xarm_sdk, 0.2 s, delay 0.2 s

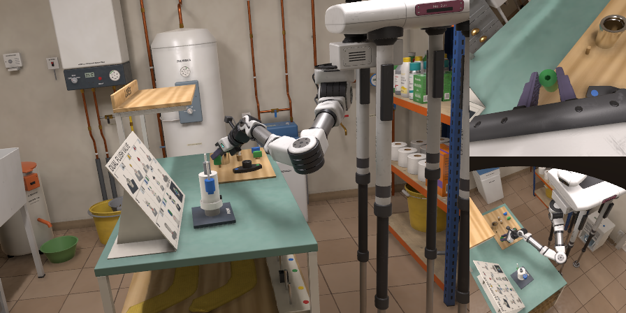R 688 -116 103, 65 -49 -58, -60 -80 -1, 28. Base. Camera 483 1548 572, 8 -96 -28, -99 -5 -10
arm.set_servo_cartesian([687.9, -115.5, 103.1, -179.2, -54.4, -37.8])
arm.set_gripper_position(220)
base.move(0.0, 0.0, 0.0)

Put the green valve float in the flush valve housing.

arm.set_servo_cartesian([698.5, -45.5, 164.8, -179.3, -54.4, -26.8])
arm.set_gripper_position(192)
base.move(0.0, -0.2, 0.0)
